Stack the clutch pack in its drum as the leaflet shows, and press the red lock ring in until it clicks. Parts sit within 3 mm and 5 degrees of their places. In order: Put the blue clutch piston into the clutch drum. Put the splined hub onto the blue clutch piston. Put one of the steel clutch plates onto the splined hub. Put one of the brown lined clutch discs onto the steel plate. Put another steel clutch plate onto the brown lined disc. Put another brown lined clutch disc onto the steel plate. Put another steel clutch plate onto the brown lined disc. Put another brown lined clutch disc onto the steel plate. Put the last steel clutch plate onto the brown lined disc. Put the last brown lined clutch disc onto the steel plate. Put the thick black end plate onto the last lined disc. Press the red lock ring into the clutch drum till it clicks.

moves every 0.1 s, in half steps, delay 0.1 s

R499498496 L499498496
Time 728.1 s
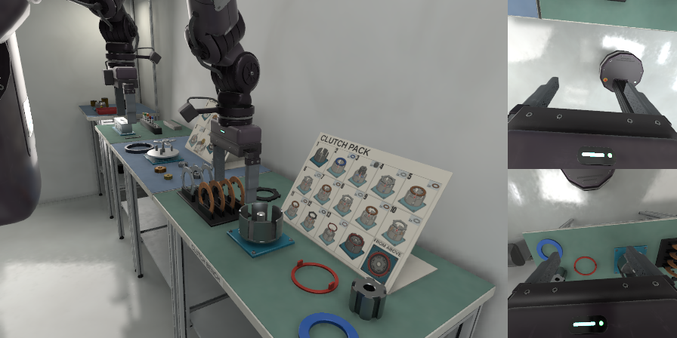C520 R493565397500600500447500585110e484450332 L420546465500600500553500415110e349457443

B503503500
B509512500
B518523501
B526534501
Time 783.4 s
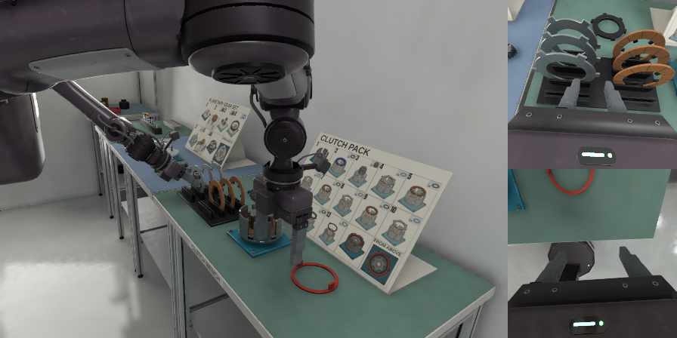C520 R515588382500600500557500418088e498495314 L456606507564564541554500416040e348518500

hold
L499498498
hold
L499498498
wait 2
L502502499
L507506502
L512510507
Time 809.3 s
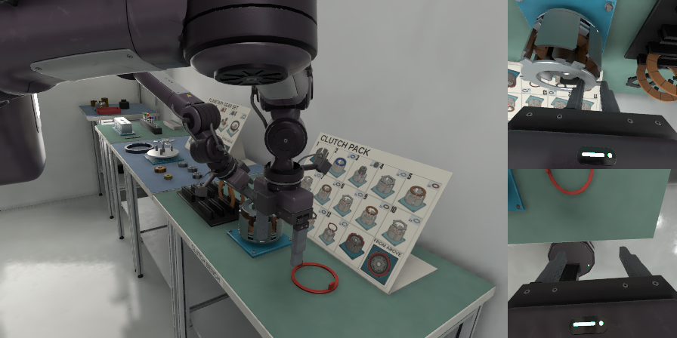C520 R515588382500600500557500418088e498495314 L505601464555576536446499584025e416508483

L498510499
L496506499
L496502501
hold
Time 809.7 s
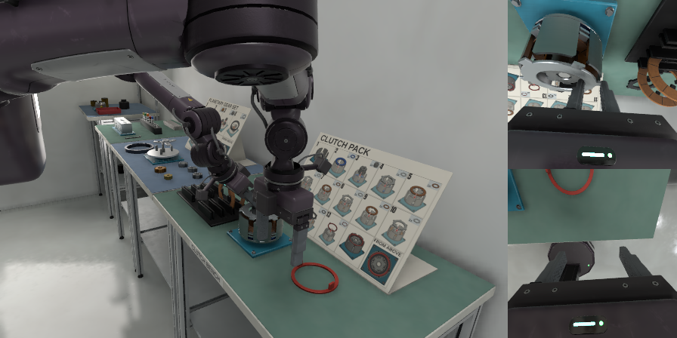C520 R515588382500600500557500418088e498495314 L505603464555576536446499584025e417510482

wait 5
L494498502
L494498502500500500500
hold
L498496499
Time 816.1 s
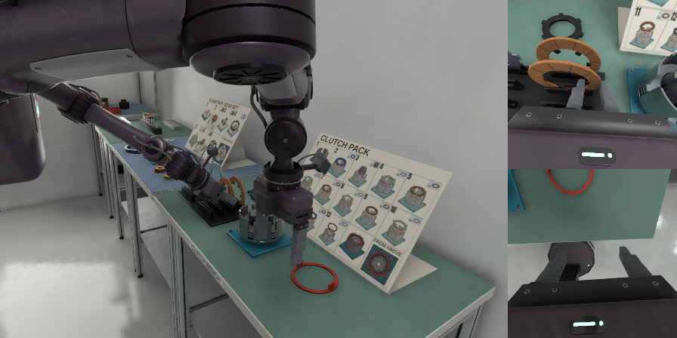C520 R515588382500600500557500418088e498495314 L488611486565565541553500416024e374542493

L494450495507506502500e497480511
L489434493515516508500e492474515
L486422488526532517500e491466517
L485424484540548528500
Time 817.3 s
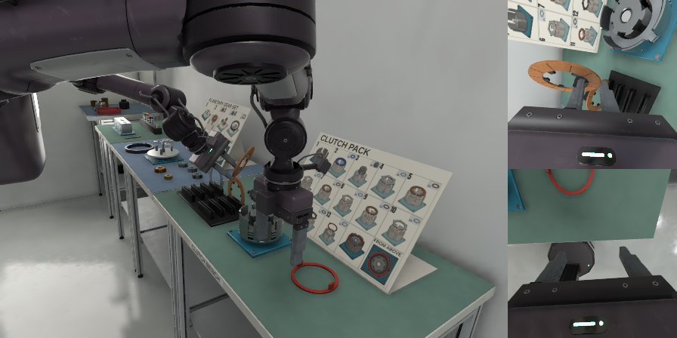C520 R515588382500600500557500418088e498495314 L491586476564570531439571465024e382522499

L532502467560570539500e575466480
L533508469561570538500
L531516470561570538500
L527526471557568537500
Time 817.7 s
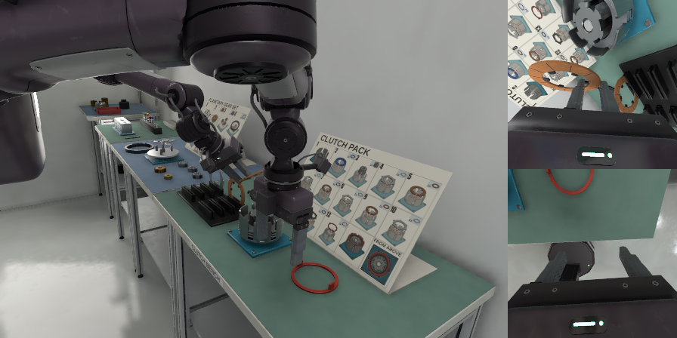C520 R515588382500600500557500418088e498494314 L499588469559574532420549536024e398514495

L524536474555564536500
L519538480547554530500
L514534485534540521500
L506526492518524511500
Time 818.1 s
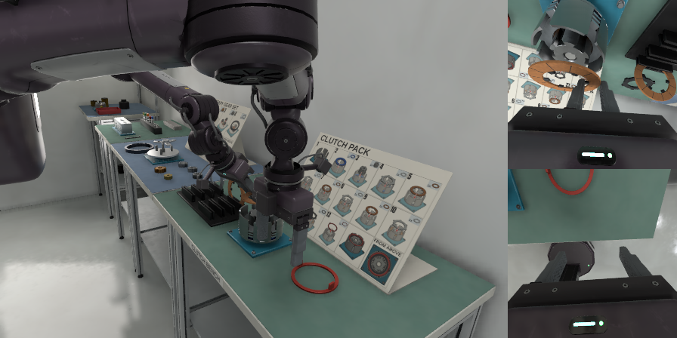C520 R515588382500600500557500418088e498495314 L505596464555576535440507580024e413510486

L499516498507510504500
L496506501e508498491
L496500499
hold
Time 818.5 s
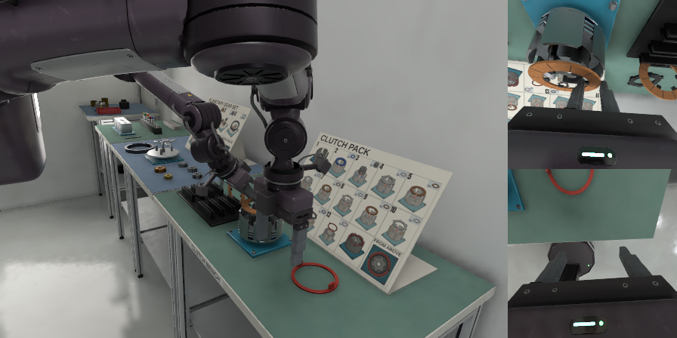C520 R515588382500600500557500418088e498495314 L506599463555575535446500584024e416510483

hold
hold
L498502501
L498506501
L496512501
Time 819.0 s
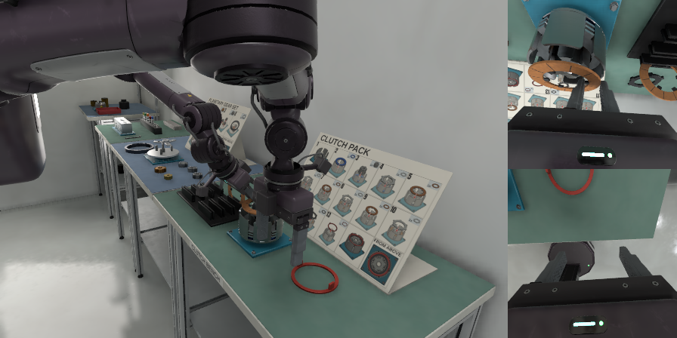C520 R515588382500600500557500418088e498495314 L506600463555576535446500584024e416510483

L498512501
L498510499
L496506499
hold
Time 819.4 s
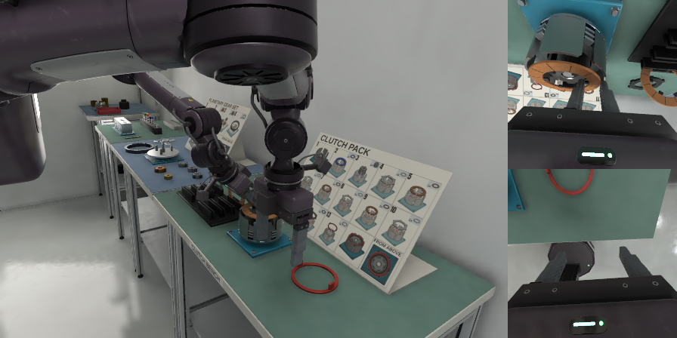C520 R515588382500600500557500418088e498495314 L506603463555576535446500584024e417511482

hold
L496500501500500500513
hold
hold
hold
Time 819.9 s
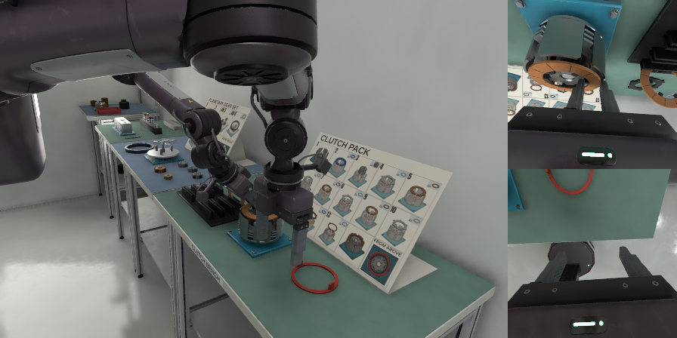C520 R515588382500600500557500418088e498495314 L506603463555576536446500584027e417512482

hold
hold
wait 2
L495488504494492495500
L490478509484482490503
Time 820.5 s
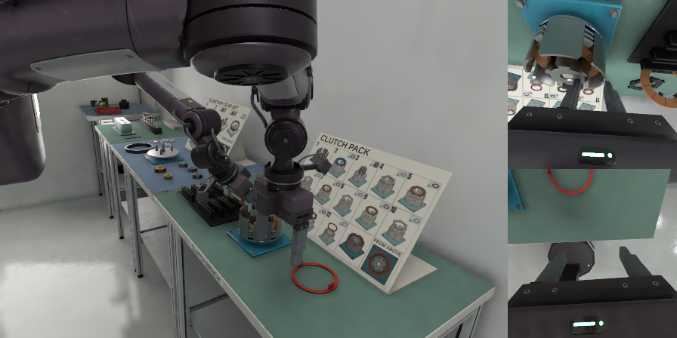C520 R515588382500600500557500418088e498495314 L506603463555576535445500584037e417512482

L481466520471468481500
L471456536460452472500
L461450551450440467500
L451452560443434463500
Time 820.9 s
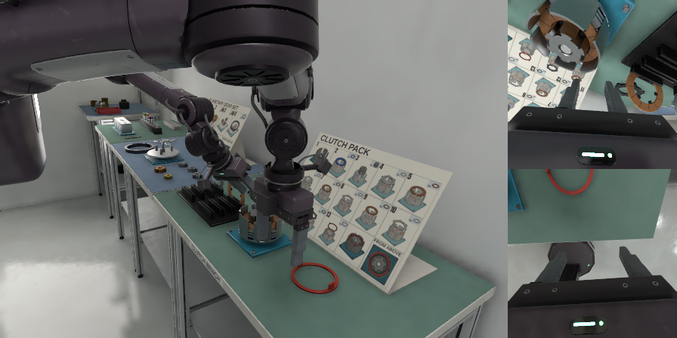C520 R515588382500600500557500418088e498495314 L501595469557575533426530560040e408513489

L444460571440432461500e394512544
L440468578440430461500e390510537
L437480583440430460500e387510526
L434492587440430460500
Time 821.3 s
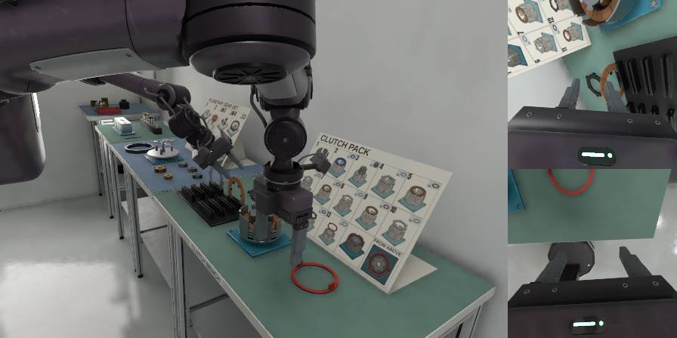C520 R515588382500600500557500418088e498495314 L489587485562572531426566495040e384515500

L435502584440430461500
L440510578440430461500
L449522567440430461500
L458532556440430461500
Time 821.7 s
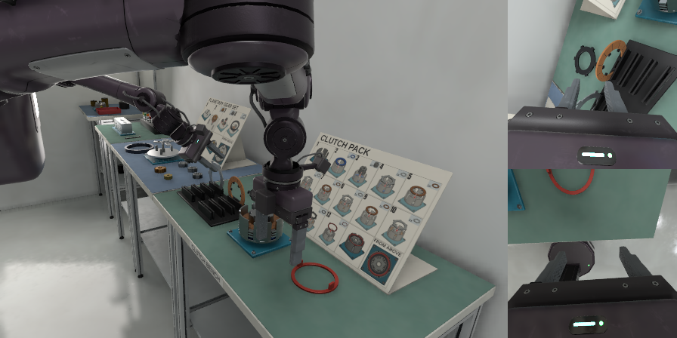C520 R515588382500600500557500418088e498495314 L476588504565568533468565431040e360518502

L471542544440430460500
L482550537442430461500e498524494
L493552527448436465500e513526496
L503548516455446469500
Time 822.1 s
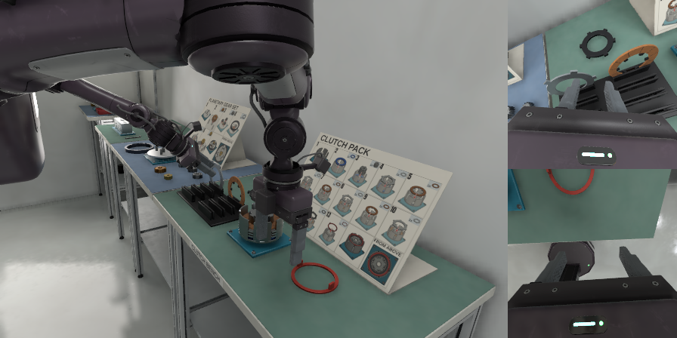C520 R515588382500600500557500418088e498495314 L470598514566565539528527408040e353522500

L505536509466462479500
L503520503480476487500
L502508499491488492500
hold
